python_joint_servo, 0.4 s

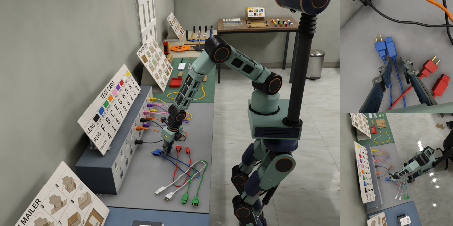R joints -37 48 -18 110 -11 13 67, 529 126 26, 28 -16 -95, -50 -86 0, 27. Torso joints 388. Base. Camera 260 1380 968, 16 -86 -48, -99 -15 -7
arm.servo_j([-0.640, 0.833, -0.308, 1.924, -0.194, 0.229, 1.163])
arm.gripper.move(0.027)
torso.move(0.388)
base.move(0.000, 0.000, 0.000)

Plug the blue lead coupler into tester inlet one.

arm.servo_j([-0.602, 0.846, -0.292, 1.883, -0.196, 0.248, 1.140])
